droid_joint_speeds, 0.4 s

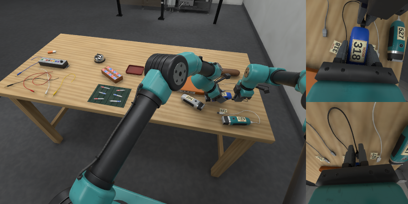R joints 9 56 67 157 -52 80, 761 -262 56, 7 2 -100, -97 -25 -7, 12. L joints -21 70 63 42 34 91, 747 -170 54, 18 -74 -65, -97 -25 1, 47. Camera 45 23 718, 63 19 -76, 29 -96 0

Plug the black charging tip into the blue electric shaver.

[-0.01, 0.00, 0.00, 0.00, 0.00, 0.01, 1.00, 0.00, 0.01, -0.01, 0.00, 0.00, 0.00, 0.67]
